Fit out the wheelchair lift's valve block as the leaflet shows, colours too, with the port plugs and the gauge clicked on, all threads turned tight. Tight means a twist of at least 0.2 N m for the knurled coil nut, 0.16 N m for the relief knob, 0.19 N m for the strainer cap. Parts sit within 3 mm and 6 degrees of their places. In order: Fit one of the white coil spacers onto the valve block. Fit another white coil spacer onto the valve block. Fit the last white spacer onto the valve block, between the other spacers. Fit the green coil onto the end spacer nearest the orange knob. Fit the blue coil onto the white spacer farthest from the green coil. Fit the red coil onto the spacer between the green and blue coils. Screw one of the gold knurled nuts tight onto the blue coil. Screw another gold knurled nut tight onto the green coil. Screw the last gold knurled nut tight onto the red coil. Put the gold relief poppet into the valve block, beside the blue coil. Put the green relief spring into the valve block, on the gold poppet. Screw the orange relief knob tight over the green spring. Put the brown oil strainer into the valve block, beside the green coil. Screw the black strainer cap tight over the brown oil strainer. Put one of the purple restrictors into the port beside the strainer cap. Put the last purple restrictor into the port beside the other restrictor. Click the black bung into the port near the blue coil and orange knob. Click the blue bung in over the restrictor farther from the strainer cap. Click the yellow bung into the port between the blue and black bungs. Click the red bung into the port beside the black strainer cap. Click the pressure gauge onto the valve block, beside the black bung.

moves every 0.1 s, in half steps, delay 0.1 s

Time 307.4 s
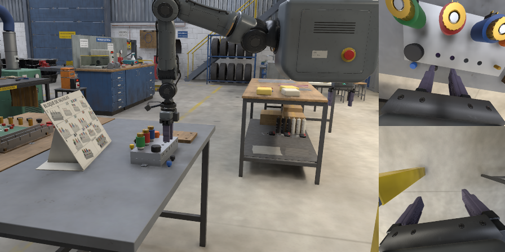C513 R701573687500600500400500504094e741479631 L482601598500600500521500598036e482464564

L515542484
L504542494
L501536497
L500522500
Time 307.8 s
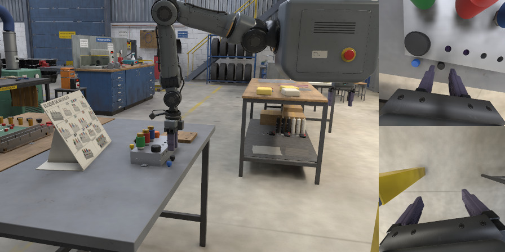C513 R701573687500600500400500504094e741479631 L486609594500600500521500598036e480469567

L498510501
hold
L500500500
hold
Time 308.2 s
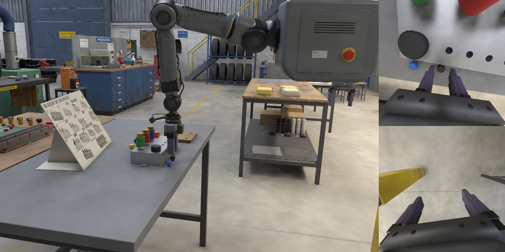C513 R701573687500600500400500504094e741479631 L486612594500600500521500598036e479472568

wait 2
L499516498
L499530498
L501528497
L502518499
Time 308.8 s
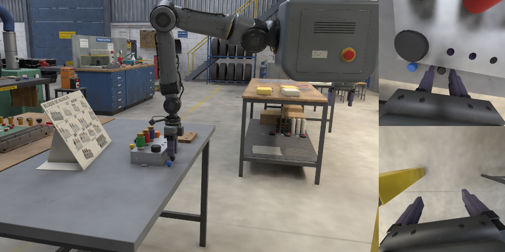C513 R701573687500600500400500504094e741479631 L486616594500600500521500598036e479474570

L500508500
hold
L500500500
L500502500
hold
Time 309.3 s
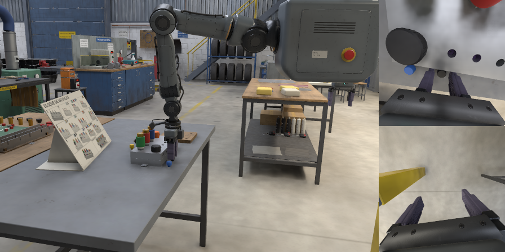C513 R701573687500600500400500504094e741479631 L486618594500600500521500598036e478476571

hold
hold
L500500500500502500475
hold
L500500500500500500500
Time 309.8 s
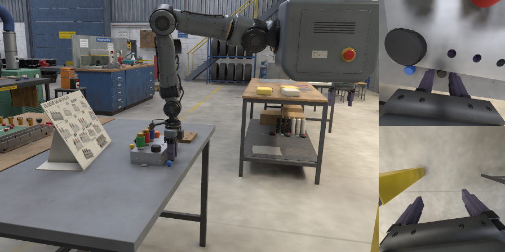C513 R701573687500600500400500504094e741479631 L486618594500600500522500598036e478477571

hold
hold
hold
hold
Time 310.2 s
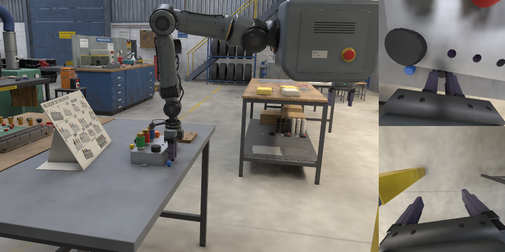C513 R701573687500600500400500504094e741479631 L486618593500600500521500598020e478477571

hold
L500482500
L501452502e509462476
L496420511e516438464
L493394527e525426458
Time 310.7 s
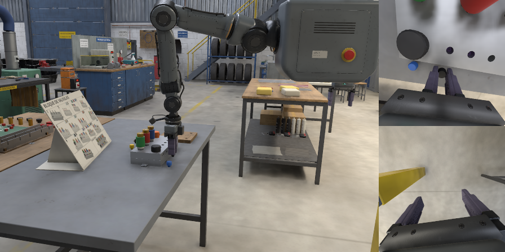C513 R701573687500600500400500504094e741479631 L486611594500600500521500598020e479472568

L488400550
L482428576
L478466600
L473498618
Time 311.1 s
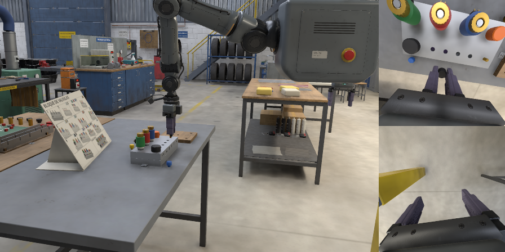C513 R701573687500600500400500504094e741479631 L483592607500600500522500598020e483461562

L477522603
L486536566
L494542531
L498538510
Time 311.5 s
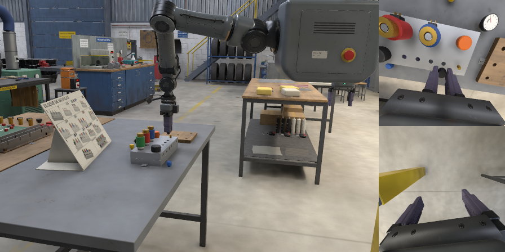C513 R701573687500600500400500504094e741479631 L479598626500600500521500598020e479474572

L499526503
hold
L499504498
hold
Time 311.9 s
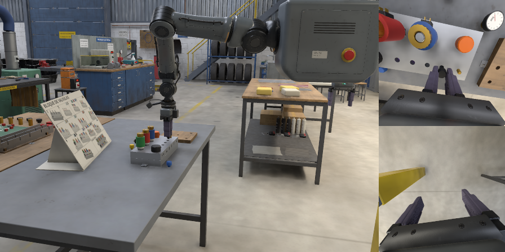C513 R701573687500600500400500504094e741479631 L479602626500600500522500598020e478479575

L500500500
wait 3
L500504500
L498510501
L498512501
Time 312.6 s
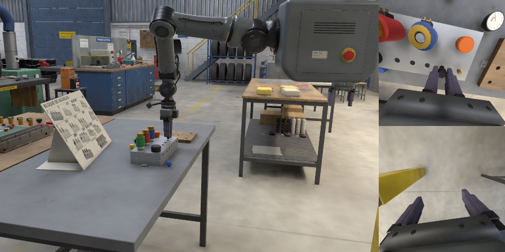C513 R701573687500600500400500504094e741479631 L479602626500600500521500598020e478479575

L500512500
L500514500
L500516500
L502514499
